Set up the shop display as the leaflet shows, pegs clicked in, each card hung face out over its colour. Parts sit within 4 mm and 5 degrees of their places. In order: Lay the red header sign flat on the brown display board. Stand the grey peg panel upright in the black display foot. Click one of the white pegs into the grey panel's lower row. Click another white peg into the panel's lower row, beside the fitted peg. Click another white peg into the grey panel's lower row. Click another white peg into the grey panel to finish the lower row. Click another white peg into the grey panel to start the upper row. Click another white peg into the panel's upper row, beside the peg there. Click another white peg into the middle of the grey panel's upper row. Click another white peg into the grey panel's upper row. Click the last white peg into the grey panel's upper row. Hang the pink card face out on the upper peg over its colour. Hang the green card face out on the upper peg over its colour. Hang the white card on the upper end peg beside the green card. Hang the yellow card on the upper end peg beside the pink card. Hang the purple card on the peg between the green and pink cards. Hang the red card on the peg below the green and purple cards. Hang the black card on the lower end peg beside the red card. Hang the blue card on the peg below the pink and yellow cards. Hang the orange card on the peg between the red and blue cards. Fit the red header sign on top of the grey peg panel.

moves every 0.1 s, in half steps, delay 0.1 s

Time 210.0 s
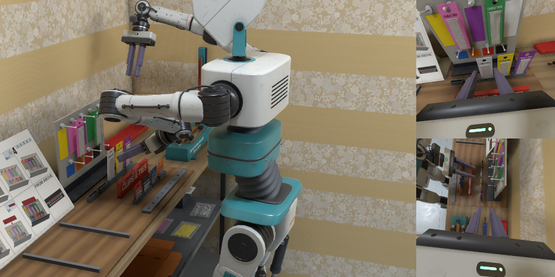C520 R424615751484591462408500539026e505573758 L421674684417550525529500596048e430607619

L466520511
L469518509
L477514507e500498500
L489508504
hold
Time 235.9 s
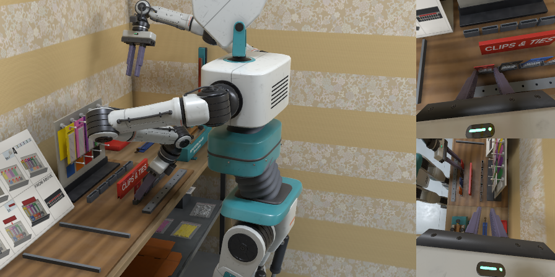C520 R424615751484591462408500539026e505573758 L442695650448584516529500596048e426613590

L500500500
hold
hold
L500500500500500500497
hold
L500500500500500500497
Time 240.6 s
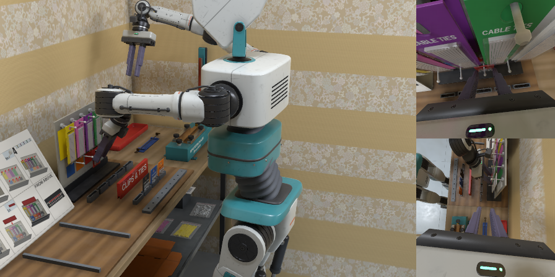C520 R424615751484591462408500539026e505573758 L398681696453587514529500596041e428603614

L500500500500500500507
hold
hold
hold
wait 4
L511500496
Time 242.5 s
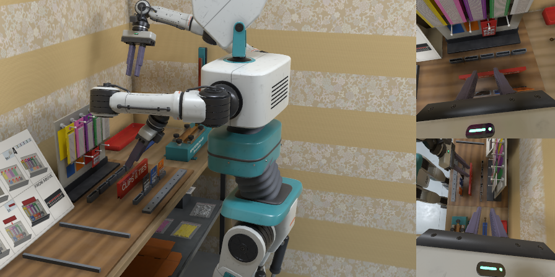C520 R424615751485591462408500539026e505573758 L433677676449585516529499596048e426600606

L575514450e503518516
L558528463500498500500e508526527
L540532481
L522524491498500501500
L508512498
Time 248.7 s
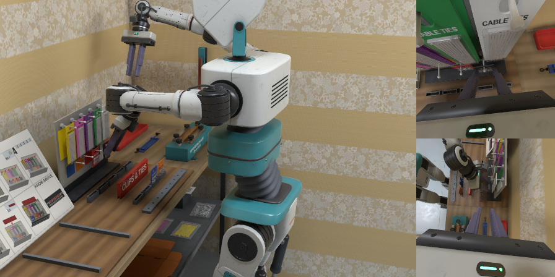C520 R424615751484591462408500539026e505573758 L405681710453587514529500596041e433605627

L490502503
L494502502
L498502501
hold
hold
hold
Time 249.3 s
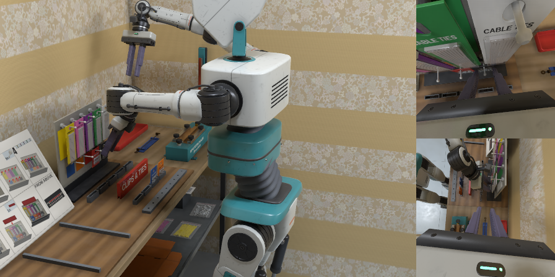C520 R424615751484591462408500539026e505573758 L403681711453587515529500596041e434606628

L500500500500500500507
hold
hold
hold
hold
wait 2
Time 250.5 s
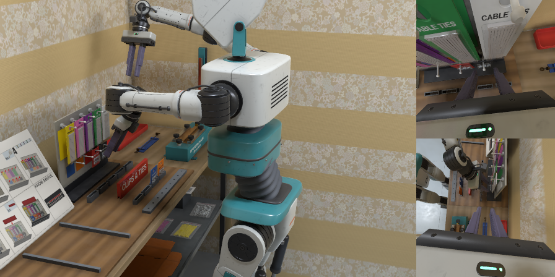C520 R424616751485591462408500539026e505573758 L407681710453587515529500596048e433605627

L571496472e493494485
L579492459501500502500e493492485
Re500502500 L585488449501500504500e493488483
L587486442499500504500e495486489
L588486439499500503500
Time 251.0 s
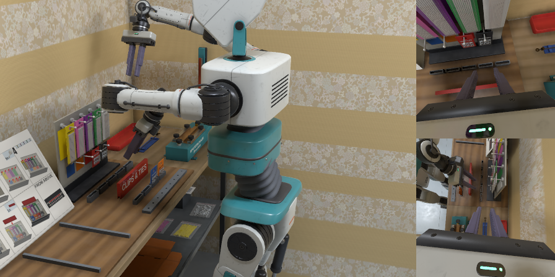C520 R424616751484591462408500539026e505573759 L429679699451585516529499596048e431602623

L588482439499500504500
L583494443
L576514454501498502500e508516519
L559528467e512518526
L541532483498500501500
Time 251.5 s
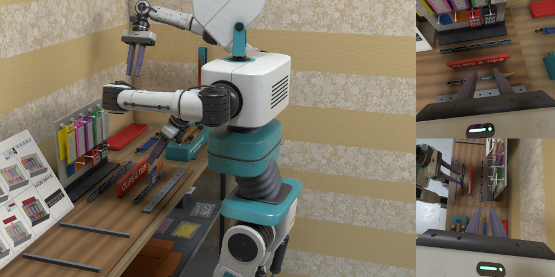C520 R424615751484591462408500539026e505573758 L450678685448584517529499596048e431603624

L523524493
L508512498
hold
L500500500
hold
L500508500
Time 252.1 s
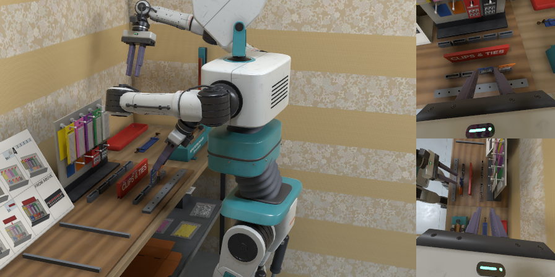C520 R424615751484591462408500539026e505573758 L455683683448584516529500596048e433606627

L498524501
L498540501
L496548501
L495544504
L489532504
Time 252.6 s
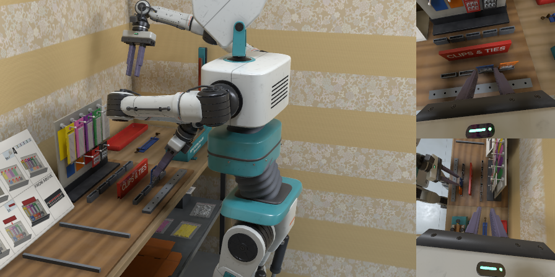C520 R424615751484591462408500539026e505573758 L454690683448584516529500596048e434611627

L489520504
hold
hold
hold
L500500500500500500497
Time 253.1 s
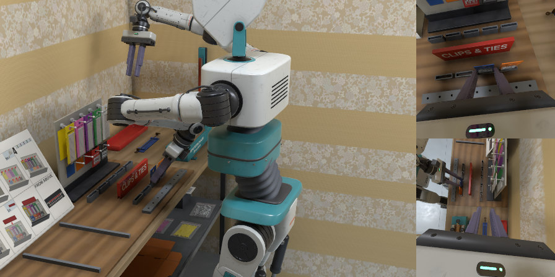C520 R424615751484591462408500539026e505573758 L452695684448584516529500596048e434613627

hold
hold
hold
hold
L500500500500500500497
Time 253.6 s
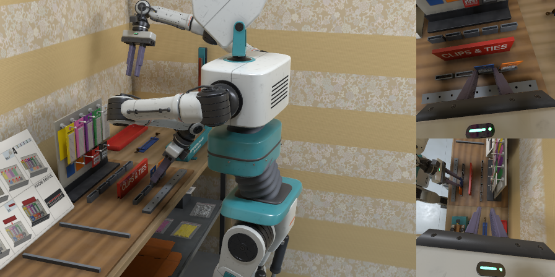C520 R424615751484591462408500539026e505573758 L452695684448584516529500596045e434613627

hold
L500500500500500500497
hold
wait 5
L500488500
L500468500e496478499
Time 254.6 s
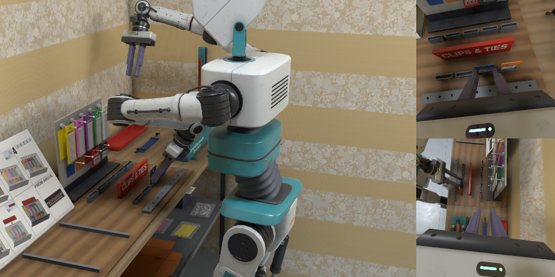C520 R424615751484591462408500539026e505573758 L452695684448584516529500596041e434613627

L500448500e493464498
L497432499e492458494
L478432490e483456472
L442446476499500498500e472456435
L416462465499500496500e468462409
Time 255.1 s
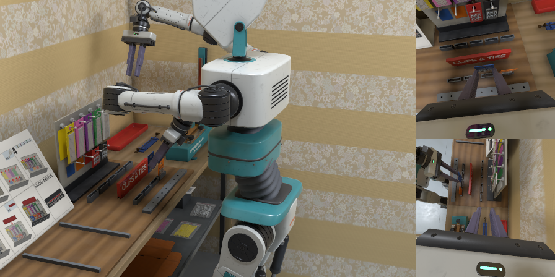C520 R425616751484591462408500539026e505573758 L449680682448584516529500596041e432604624

L405474458e473464399
Re499500498 L405484456499500498500
L403492457499500498500
L401502457499498496500
L401510457e502494424
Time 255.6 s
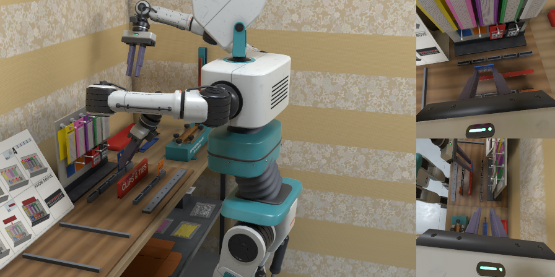C520 R424616751484591462408500539026e505573758 L423674671451586515530500596041e426597597

L407520462499500498500e504496438
L414522472499500498500
L428520484499500498500
L449516497
L470508503
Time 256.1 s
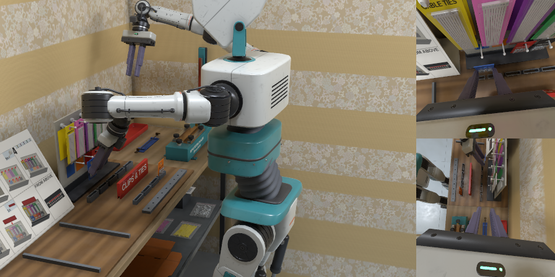C520 R424615751484591462408500539026e505573758 L400679663453587515529500596041e426597582

L489502504
hold
hold
hold
L494502502
L489502504
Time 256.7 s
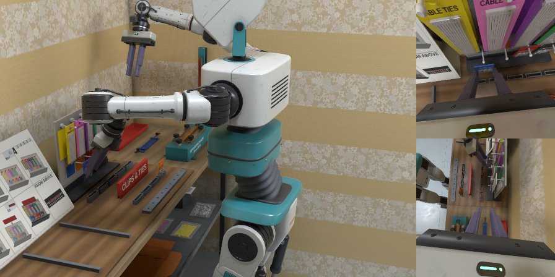C520 R424615751484591462408500539026e505573758 L397680664453587515529500596041e426598583

L483502507
L481500508
L479500506
L476502505
L478502505
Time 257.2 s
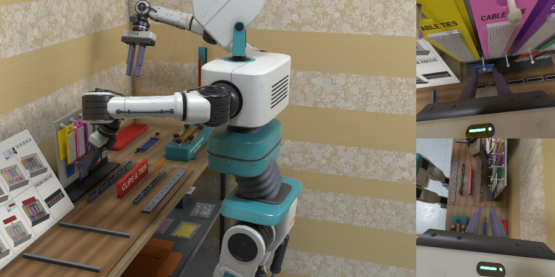C520 R424615751484591462408500539026e505573758 L392680666453587515529500596041e426598584

L485502505
L491502505
L495502504
hold
hold
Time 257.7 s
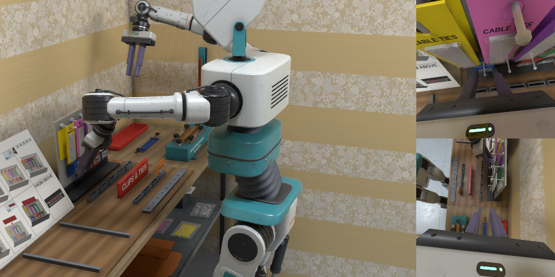C520 R424615751484591462408500539026e505573758 L389681667453587515529500596041e426599585

hold
L500500500498500501507
hold
hold
hold
hold
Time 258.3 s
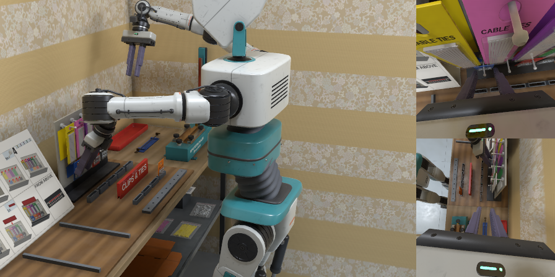C520 R424615751484591462408500539026e505573758 L389681667453587514529501596048e426599586

hold
L511500496
L532500490e501494491
L550500485e502492485
L561500481e502496485
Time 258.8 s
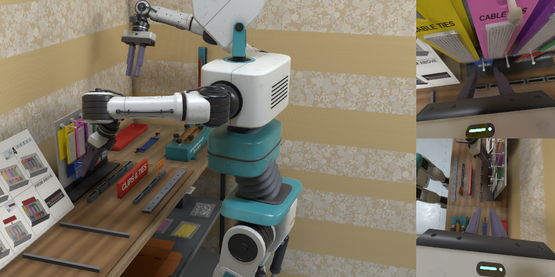C520 R424616751485591462408500539026e505573758 L394681665453587514529500596048e426599585

L572500495500500500500
L580498523501500502500
L586494549e495502566
L586490561501500502500e497502585
L585488566e502506594
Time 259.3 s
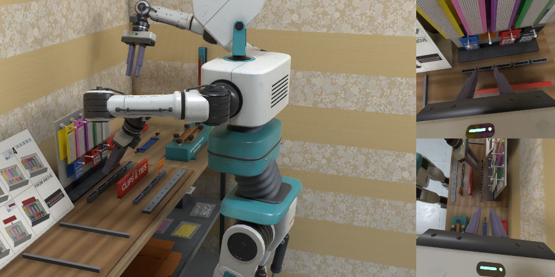C520 R424616751485591462408500539026e505572759 L415680671451586515529500596048e425599590

L587490565501500502500e507508598
L585490566501500502500e517506602
L586490568501500502500e526504603
L586490568501500502500
L586490568501500502500
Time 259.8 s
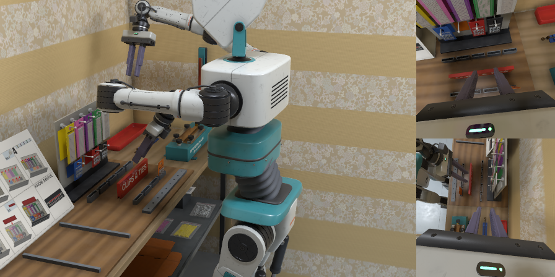C520 R424615751485591462408500539026e505573758 L438677689449585515529501596048e429600617

L583500558503500501500
L575516540
L559528522
L540532507501502502500e521518529
L522524497e510510514
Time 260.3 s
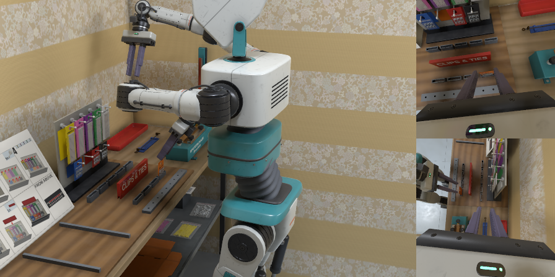C520 R424615751484591462408500539026e505573758 L458680700448584515529500596048e440606638

L508510498e504500505
hold
hold
hold
L500516500
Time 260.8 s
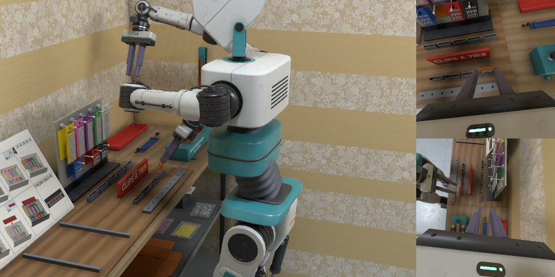C520 R424615751484591462408500539026e505573758 L460683700448584516529500596048e441607640

L499534503
L497546503
L494548502
L492538502
L489526504
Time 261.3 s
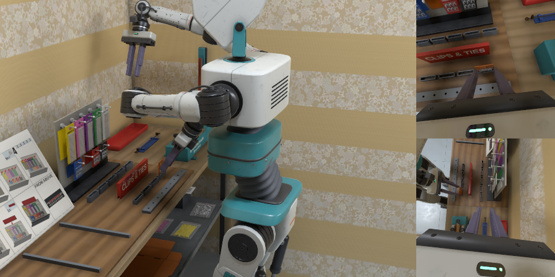C520 R424615751484591462408500539026e505573758 L459693700448584516529500596048e442612641

L490514503
hold
hold
hold
L500500500500500500497
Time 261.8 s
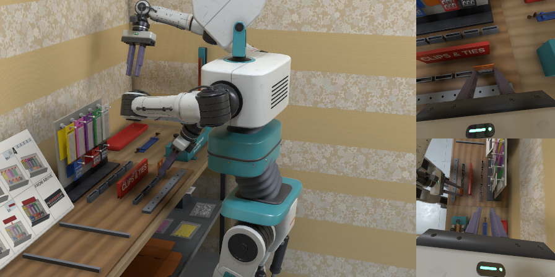C520 R424615751484591462408500539026e505573758 L457695701448584516529500596048e442614640

hold
hold
hold
L500500500500500500497
hold
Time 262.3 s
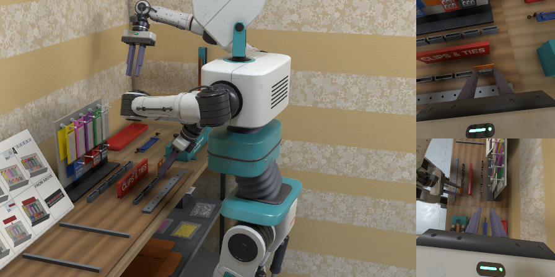C520 R424615751484591462408500539026e505573758 L457695701448584516529500596042e442614640

L500500500500500500497
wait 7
L500488500
L500468500
L500446500e493468498
L497430499e490460495
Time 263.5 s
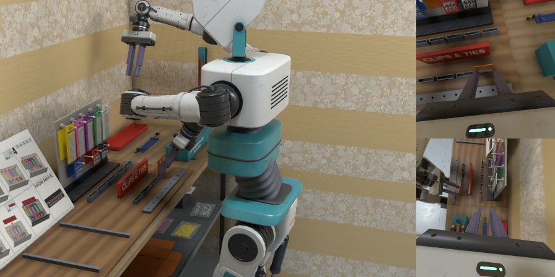C520 R424615751484591462408500539026e505573758 L457692701448584516529500596041e442612640

L476432489499498498500e478458475
L441448472e463458449
L414464459499500498500
L407474456499500496500
L404482454499500496500
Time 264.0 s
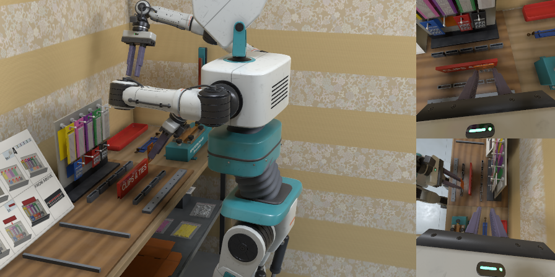C520 R424616751484591462408500539026e505573758 L446677695449584516529500596041e434602629

L402494455
L400504453497500499500e479486419
L402512453497500497500
L406518460
L413520468499500498500
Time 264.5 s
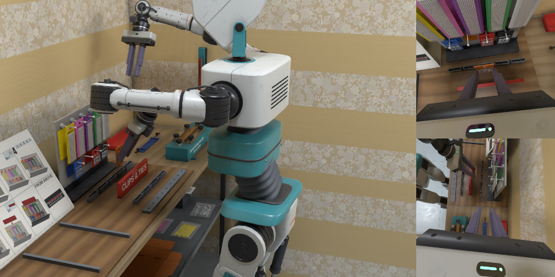C520 R424615751484591462408500539026e505573758 L419676683452586515529500596041e426598605

L425520481
L446516496
L470510503
hold
L499500503
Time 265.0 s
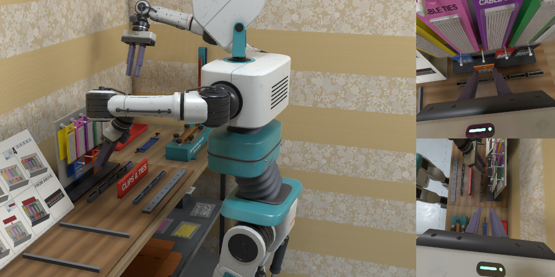C520 R424615751484591462408500539026e505573758 L402680679453587514529500596041e425601597

hold
hold
L496502501501500502500
L489502504501500504500
L483502505e500494506
